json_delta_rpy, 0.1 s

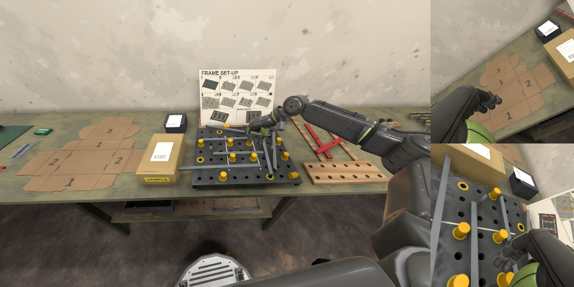R 532 -273 943, -1 -3 -100, 64 77 -3, 23, tips 15 28 124, 24 65 126, 6 66 125, -10 40 66, -21 40 59. L 303 431 1178, 0 0 -100, -100 0 0, 96, tips 15 12 123, 21 -106 124, 4 -106 125, -13 -107 122, -28 -104 102. Base. Head -10 45. Camera 101 -14 1392, 70 -12 -71, -18 -98 0

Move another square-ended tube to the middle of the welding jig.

{"right": {"position": {"x": -7.6, "y": -9.0, "z": -0.3}, "rotation": {"roll": -0.1, "pitch": 0.2, "yaw": 4.2}}}
